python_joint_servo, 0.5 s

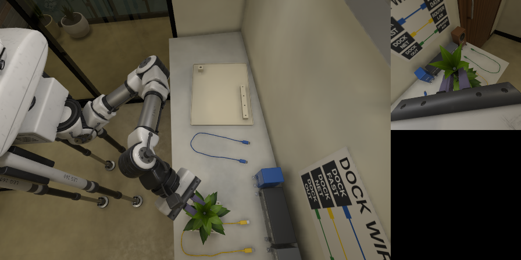R joints -28 108 65 114 105 74 -57, 698 -325 364, 62 -48 -62, -62 -79 0, 13. Torso joints 591. Base. Camera 704 -344 906, -3 43 -90, 100 -4 -5
arm.servo_j([-0.490, 1.892, 1.129, 1.995, 1.826, 1.286, -0.987])
arm.gripper.move(0.013)
torso.move(0.591)
base.move(0.000, 0.000, 0.000)

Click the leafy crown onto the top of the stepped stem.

arm.servo_j([-0.497, 1.877, 1.149, 2.019, 1.850, 1.275, -1.004])
arm.gripper.move(0.000)
